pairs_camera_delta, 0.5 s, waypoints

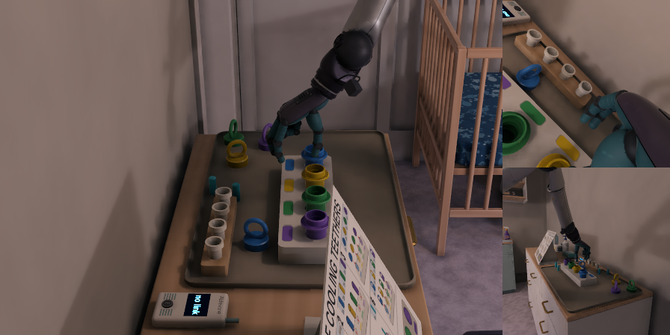R 95 -29 1517, 2 88 47, -99 10 -14, 57, tips 15 10 125, 24 82 125, 6 83 125, -10 41 64, -22 39 58. Base. Camera 839, -4 -87 -48

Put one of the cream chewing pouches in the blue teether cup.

position x=-147 y=+38 z=-18 rotation rx=+0.7 ry=+0.1 rz=-0.4 grip=-9 thumb thumb_x=+0 thumb_y=+5 thumb_z=+0 index index_x=+0 index_y=-4 index_z=+0 middle middle_x=+0 middle_y=-4 middle_z=+0 ring ring_x=+0 ring_y=-1 ring_z=+2 little little_x=+1 little_y=+0 little_z=+2 | base forward=+0 left=+0 turn_left=+0.0
